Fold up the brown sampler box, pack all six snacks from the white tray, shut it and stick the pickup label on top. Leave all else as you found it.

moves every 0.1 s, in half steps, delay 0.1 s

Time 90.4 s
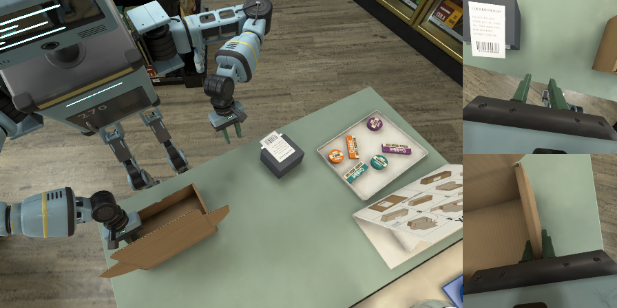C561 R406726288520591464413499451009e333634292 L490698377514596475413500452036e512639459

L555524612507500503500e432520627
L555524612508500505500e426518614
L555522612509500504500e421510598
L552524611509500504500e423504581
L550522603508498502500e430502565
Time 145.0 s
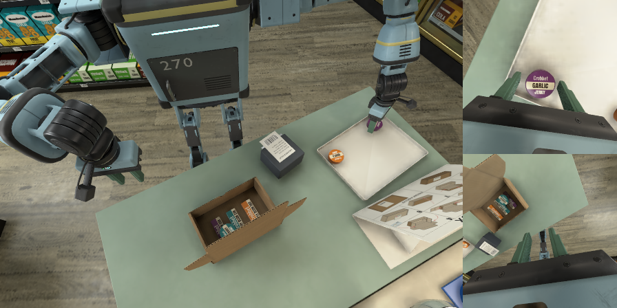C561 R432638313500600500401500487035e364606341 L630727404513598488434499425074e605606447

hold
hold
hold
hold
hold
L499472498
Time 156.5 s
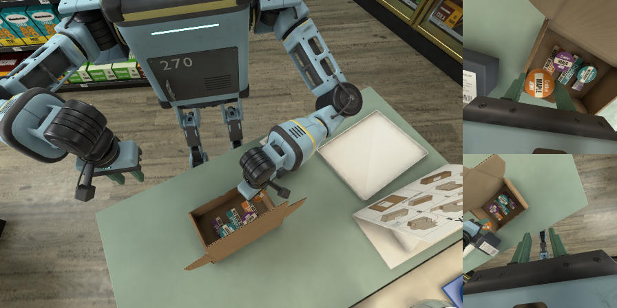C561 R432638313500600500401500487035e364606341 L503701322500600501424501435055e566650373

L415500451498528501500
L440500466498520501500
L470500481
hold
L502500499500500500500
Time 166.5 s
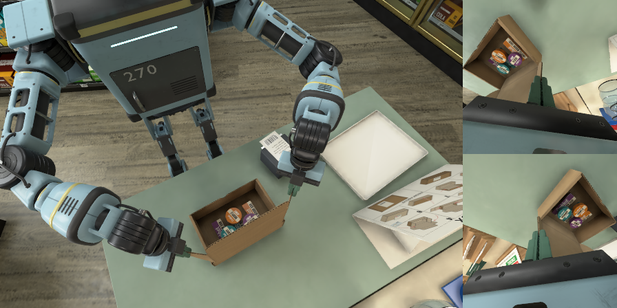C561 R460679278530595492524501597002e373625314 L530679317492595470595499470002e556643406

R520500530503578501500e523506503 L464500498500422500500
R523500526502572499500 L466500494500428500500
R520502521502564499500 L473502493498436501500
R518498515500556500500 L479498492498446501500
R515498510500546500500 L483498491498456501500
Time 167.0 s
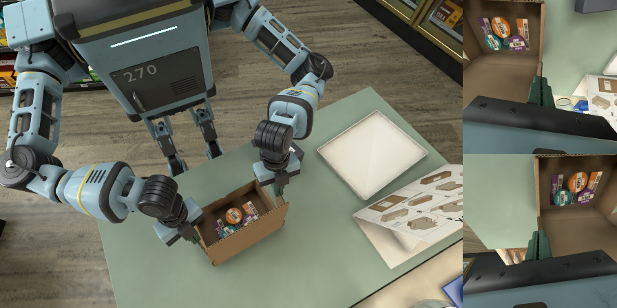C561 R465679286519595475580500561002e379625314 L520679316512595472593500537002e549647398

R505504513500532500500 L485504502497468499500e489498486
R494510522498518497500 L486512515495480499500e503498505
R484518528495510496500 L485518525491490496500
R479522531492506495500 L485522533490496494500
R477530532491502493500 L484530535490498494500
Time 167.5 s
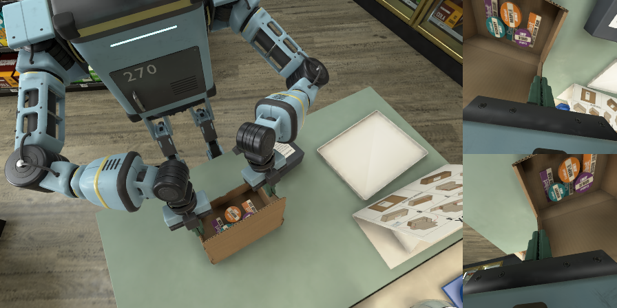C561 R466680291515593467592500539002e381627315 L515680318520593471581501559002e547648396

R476540533490502494500 L483540538490498494500
R477548532490502494500 L482548536490498494500
R478550529490502494500 L485552533491500493500
R481552523490502494500 L489554528490500492500
R484554519488502496500 L491554524490500492500
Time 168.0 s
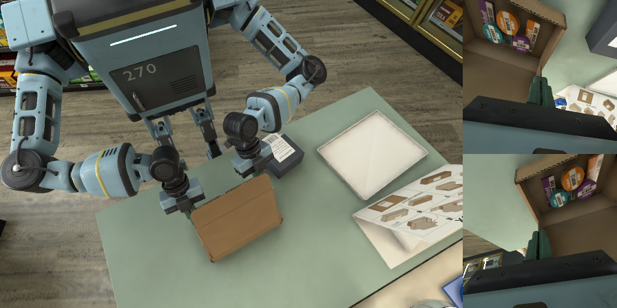C561 R461688300522586454592497539002e373634316 L510688327527586457581504559002e548655405

R485550514488502496500 L492552519490500492500
R487546510491502496500 L495546515493498492500e503508512
R491536505493502500500 L498538508496500493500e510486497
R492526502497500502500 L501528506500502496500e513474487
R495516499499500503500 Le509478488
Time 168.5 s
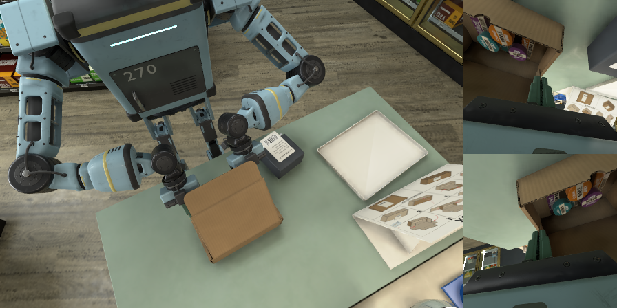C561 R459698305529577444591495540002e369642319 L508699332533577446582506558002e549658411

R495512499 L504514502
hold
hold
L501500497500500500500e500500500
Le500500500
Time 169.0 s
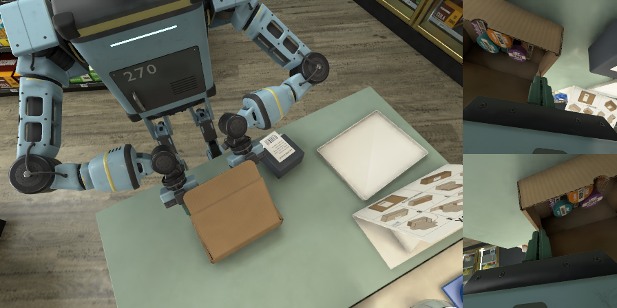C561 R458699305530576443591495541002e368643319 L508700332533576444582506556002e551655410

Le497502499
Le497502499
Le496502500
L501502502501498497518e496502500
Le495504499
Le495504499
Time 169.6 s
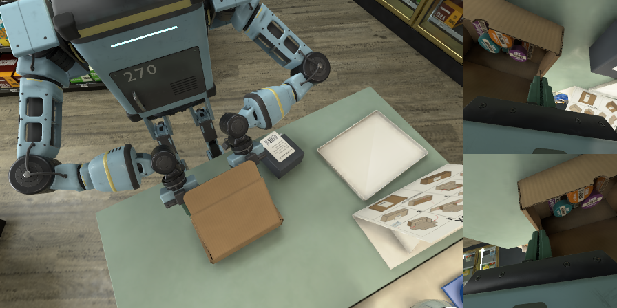C561 R458699305530576443591495541002e368643319 L508699332532576444583506556011e552654410

Le496504500
L497496507502498499500
L489484521506498499500
L494476534
L517476544
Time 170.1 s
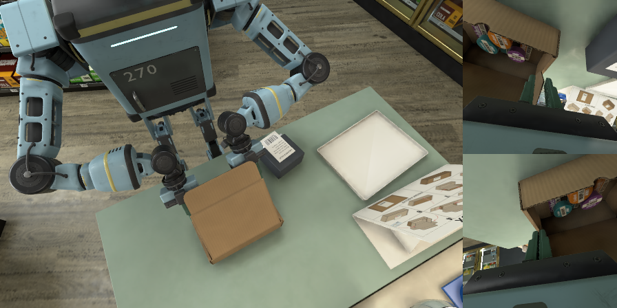C561 R458700305529577443591496541002e368643319 L507698334533577446582504557020e551654409

L536466544
L538438533
L533410513
L524394490504500502500e522444487
L527410460509502504500
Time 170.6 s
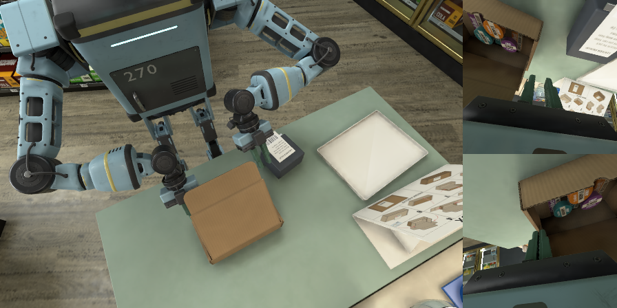C561 R458700305529577443591496541002e368643319 L514683343533578447582504557020e559646417

L541450424516504507500
L537498401520504509500
L510536396520504509500
L482562399518506510500
L461576407515506510500
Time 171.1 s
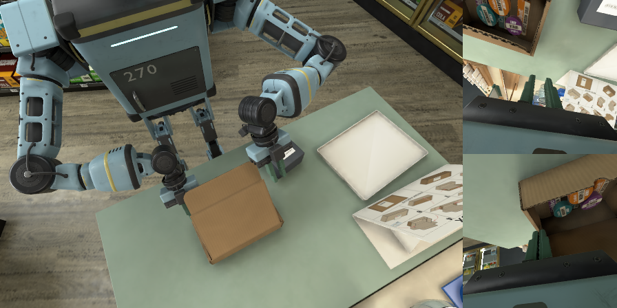C561 R458700305529576443591496541002e368643319 L521674323526587457584501555020e557639405

L449582414514504508500
L445584416514504508500
L446580418513504506500
L449576423513504506500
L454568432512504504500
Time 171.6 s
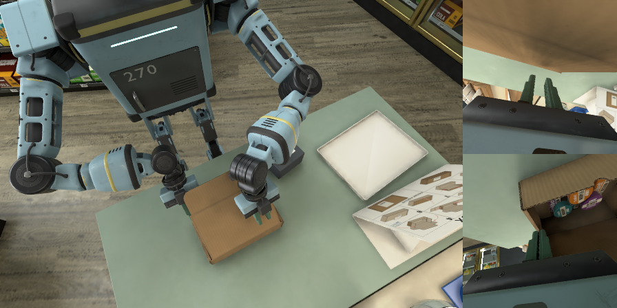C561 R458700305529576443591496541002e369643319 L509695299517594470586501552020e537645384

L464556444509504504500
L474542460507504503500
L485524479
hold
hold
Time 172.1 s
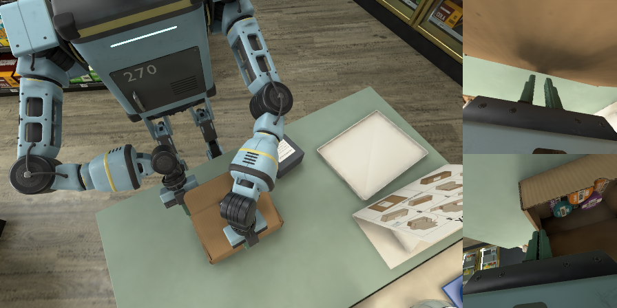C561 R458700305529576443591496541002e369643319 L500708286513597478587500549020e517645372

hold
hold
hold
L501504497
hold
L499502498
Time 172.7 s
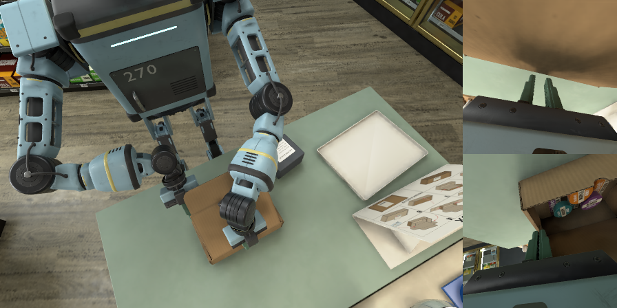C561 R458700305529576443591496541002e369643319 L500708286513597477587500549020e517646372

hold
hold
R500500500500500500500
hold
hold
hold
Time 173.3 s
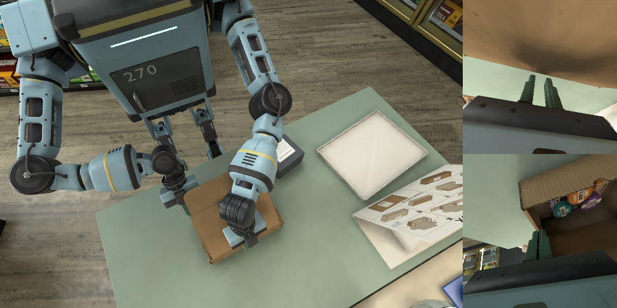C561 R458699305529577443591496541002e368643319 L500708286513597477587500549020e517646372

hold
R499502498500500500522 L501514495501502502540
R498500501 L502526492501502502540
R492490514502502503500 L499530491500502500540
R482478525 L498528492500504500540
R464474517 L496522500500504500529
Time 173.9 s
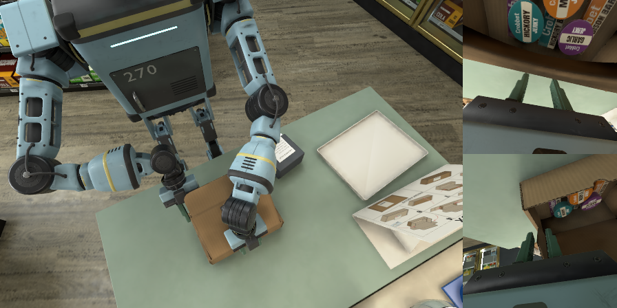C561 R457699306528578444591496541024e368642319 L501712284512597478588500548051e514646371

R444478501 L493512509
R432486480503500498500 L495506508
R431494467512500493500e411472507
R457496475537500480500e413468510
R489490493559502467500e427472514
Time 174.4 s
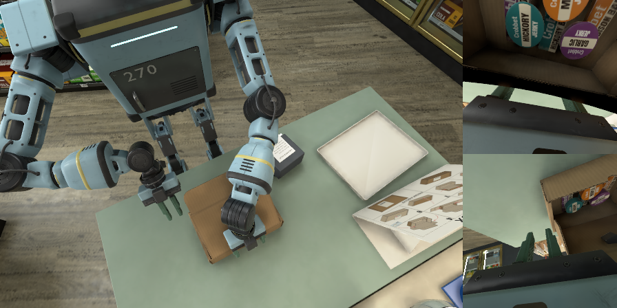C561 R443694304530579447591493540024e352637319 L500715285512597477589500546080e513647371

R507482500570502461500e442486516 L500502500
R514476501570502461500e456516524
R517476501569502459500e471550529
R515474502569502459500e487568533
R513474502571502460500e500564528
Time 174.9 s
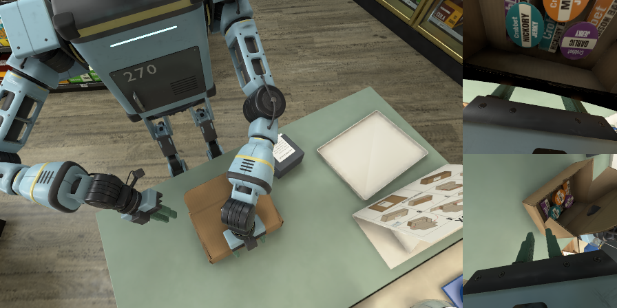C561 R443689304558582497581444519024e337639325 L500715285512597478589500546080e513647371

R514468501569502459500e512550521
R514470501569502459500
R513468499573502459500
R512466497573502459500
R511464496570502458500
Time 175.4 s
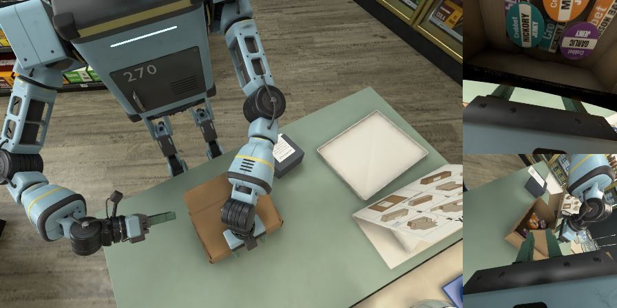C561 R446681303583541539553421469024e341654330 L500715285512597478589500546080e513647371

R520472502555502467500
R531484512535500481500
R527492514515500491500
R513498506505500497500
hold
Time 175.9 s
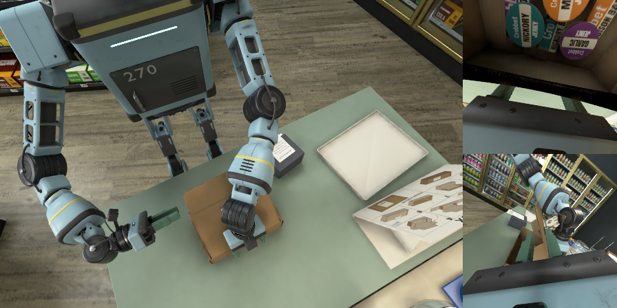C561 R452674304589500546534431436024e350663334 L500715285512597478589500546080e513647371

hold
R517496506504500502512 L498500501
R535492512507502503500 L496500500
R540494516
R535500516
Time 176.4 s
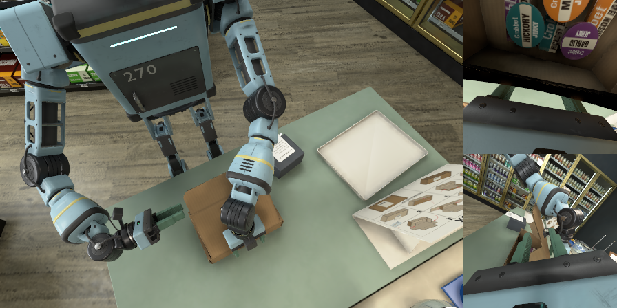C561 R456673305589500546534433434036e352663334 L499715285512597478589500546080e513647371

R521500511
R508500505 L500502500499502498500
hold
hold
R500500500500500500464
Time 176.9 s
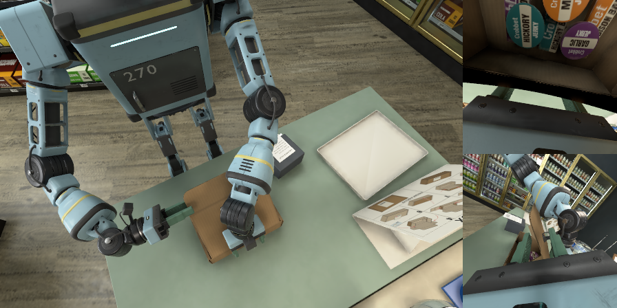C561 R461673308589500546534433434036e355664334 L499715285512597477589500545080e513647371

hold
hold
hold
hold
hold
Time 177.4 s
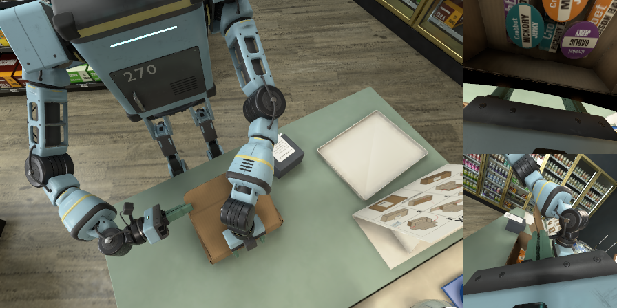C561 R461674308589500546534433434002e355664334 L499715285512597477589500546080e513647371

hold
hold
R501496497499502498500
R498500501488502491500
R496506505471502482500
R494516510446500472500
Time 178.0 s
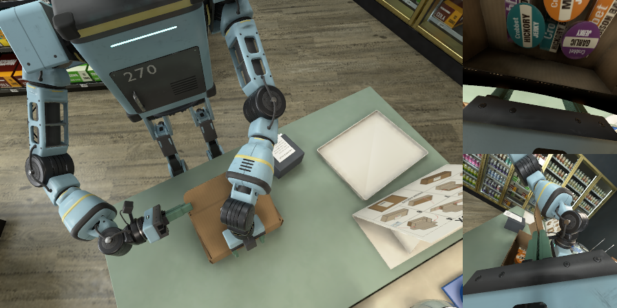C561 R460674309589500546531427440002e355665334 L499715285512597477589500546080e513647371

R493526516424500462500
R493534516412500455500
R493538511407500453500
R497538507407502453500
R499536503410502454500
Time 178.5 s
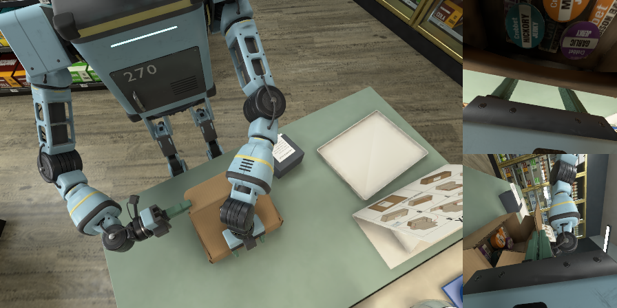C561 R458682312589500546496400508002e356671340 L499716285512597477589500546080e513648371

R502532499421502461500
R502526496431500467500
R502518496451500476500
R503512498467502485500
R502508499481502492500
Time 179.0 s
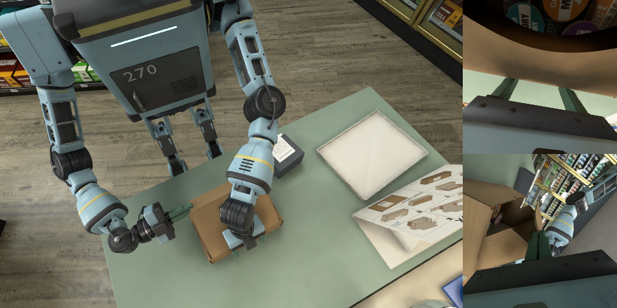C561 R459688312589499546467429562002e361676344 L499715285512597477589500546080e513648371

hold
hold
R502500499498500501510
hold
hold
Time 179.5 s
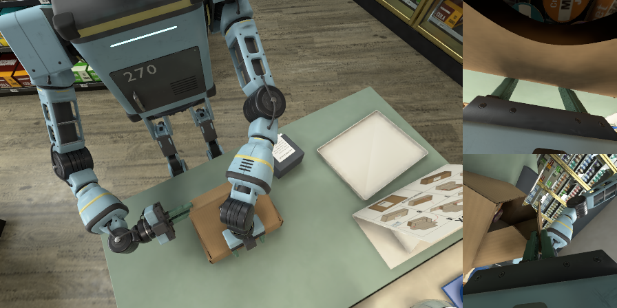C561 R459688312589500546466433566012e361676345 L499715285512597477589500546080e513648371

hold
R499502498
R481500492503500501500
R463496485504500502500
R453482479502502503500 L500500500500500500500
R457460479499502505500
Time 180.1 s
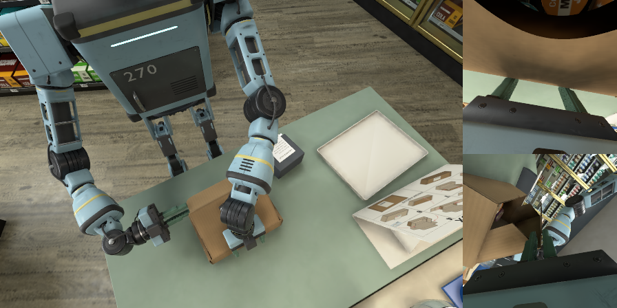C561 R454688310589500546466432565012e359676344 L499716285512597477589500546080e513648371

R474424483488500507500 L500500500
R491398489476498510500
R514408501457498518500
R533436513438496525500
R546470522427496530500
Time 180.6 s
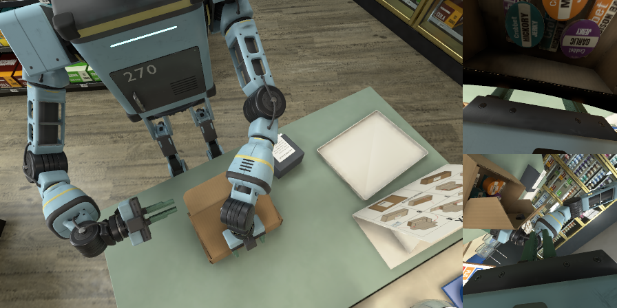C561 R451667307587522543473447581012e349666338 L499715285512597477589500546080e513648371

R550500526423496532500e512458462
R553512526423496532500e528464465
R554510524422496533500e541462464
R553508522420496534500e556464464
R552506520422498533500
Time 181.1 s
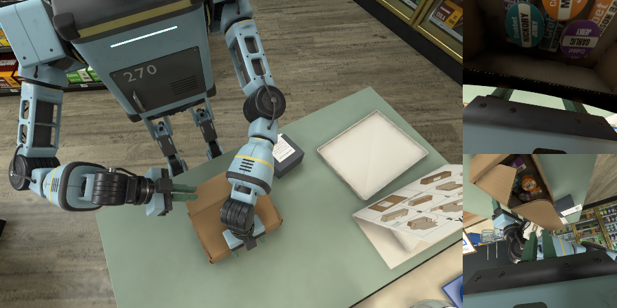C561 R466667314571569512477508597012e354654327 L499715285512597477589500546080e513648371

R552504520422498530500
R547500516426498528500
R539498514440498524500
R528496509457498518500
R514498503476500510500
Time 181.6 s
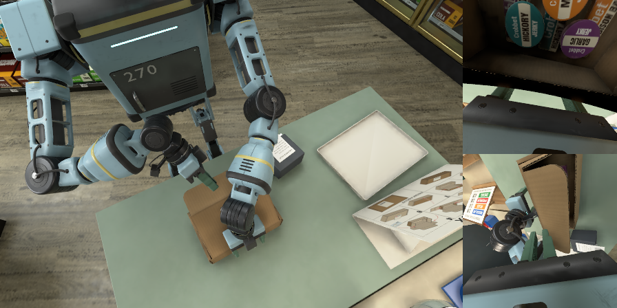C561 R478667319552577464466558574012e375646321 L499715285512597477589500546080e513648371

R503500501
hold
hold
R490506487501498502540 L498500501500498500500
R481512476501496502540 L498500504500496500500
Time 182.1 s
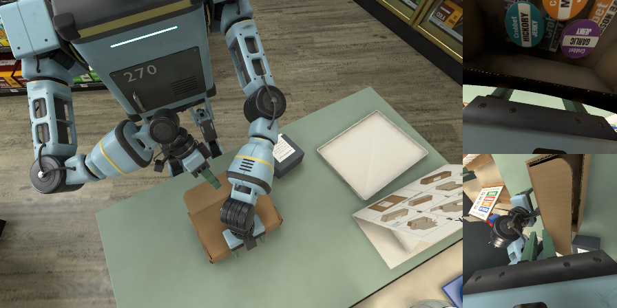C561 R479667319550576459464562570012e380645320 L499715285512597477589500546080e513648371

R484526481500496500540
R492540495500498500538
R497550507500500500500
R496554509
R497558507
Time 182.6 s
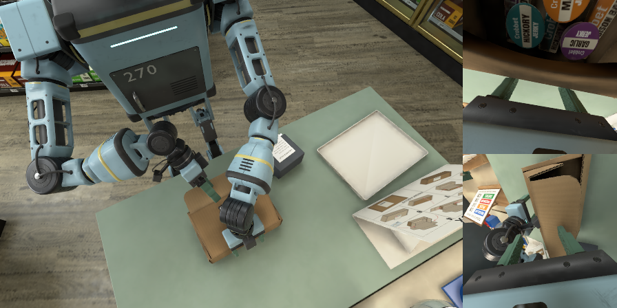C561 R476677317551576460462562569069e374648321 L499715286512597478588500547080e513648371

R500556500
R503548493
R506540490
R507530484
R509524480
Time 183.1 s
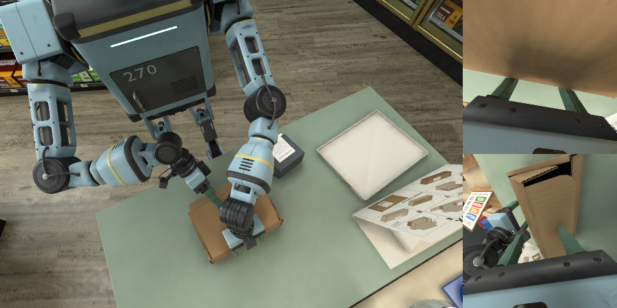C561 R476689317551577460462561570070e373654325 L499715286512597477588500547080e513648371

R510516478
R510510478
R509504483
hold
hold
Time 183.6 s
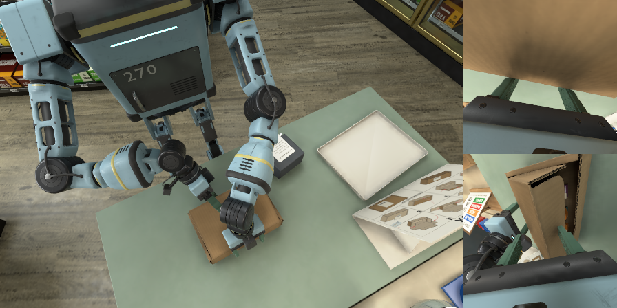C561 R478692313550577460462561570070e374655325 L499715286513597477588500547080e514648371

R501500495
R501502495499500498476
R498508501
R495514508
R494518506
R497520502
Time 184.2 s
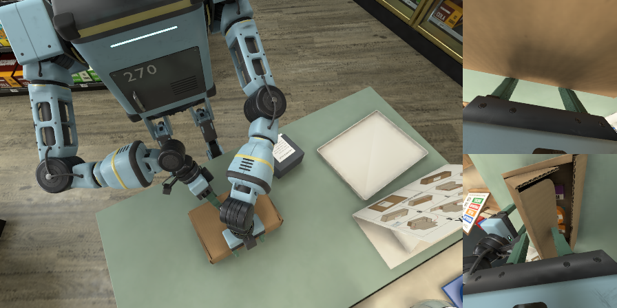C561 R477695315551577461462561570046e373656326 L499715286512597477588500547080e514648371

R498524501
R498528501
R498530501
R498528501
R497518499
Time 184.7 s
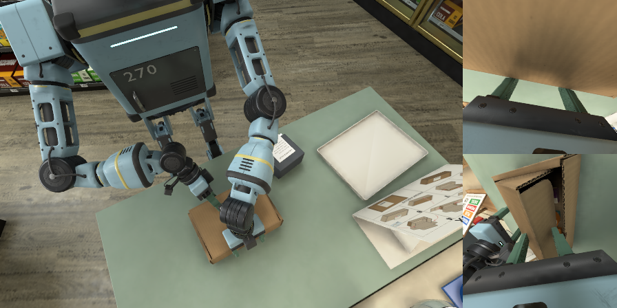C561 R477701316551576460463562569047e372659328 L499715286512597477588500547080e514648371

R499508498
hold
hold
R498500501511500507505 L520488507
R494498506524500513500 L544472516
R497496507528500516500 L567458530
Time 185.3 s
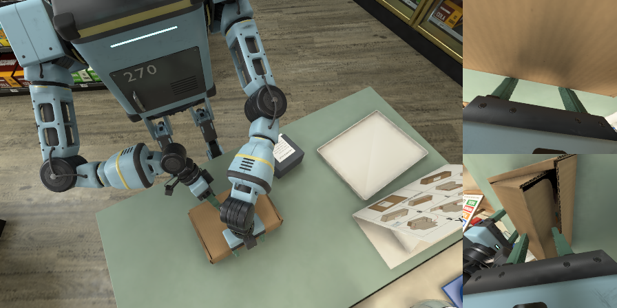C561 R476702317550578463461559571052e372659328 L500714286512597477588500547081e515648372

R499500505528500516500 L574454546
R497506507531500517500 L576452557
R497508507534500517500 L577450563
R497512507532500518500 L576452564
R497516507532500518500 L574456561
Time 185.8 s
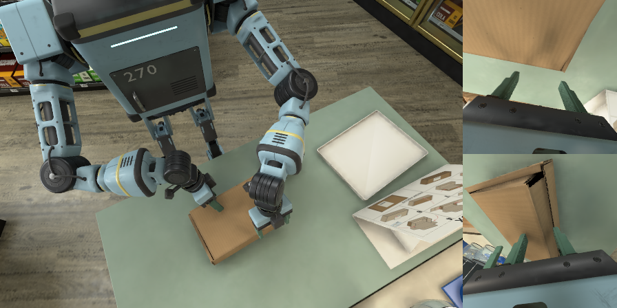C561 R475703318537592487455530584052e378654325 L520702299512597477588500547080e538645385

R499518505527500514500 L559464548
R499520503523500512500 L543472537
R498522501517500509500 L520486518
R498520501511502507500 L508496505
R500518500508502505500
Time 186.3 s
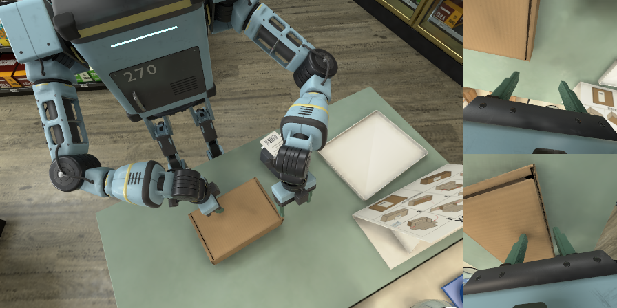C561 R475707320525596509452504588052e385653326 L534693311512597477588500547080e551642397

R500514500
hold
hold
R500508500
hold
hold
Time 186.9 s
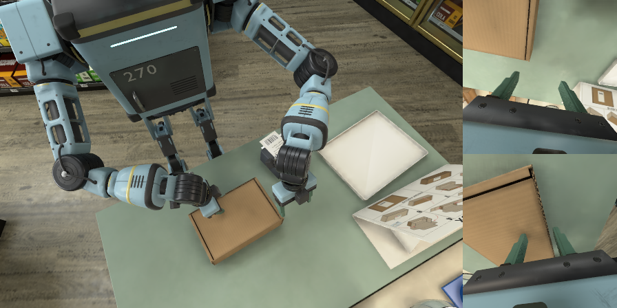C561 R475709320523597512453500588052e386654326 L534693311512597478588500547080e551641397

R500484500500500500484
R500462500
R501448497
R500452500
R500472500
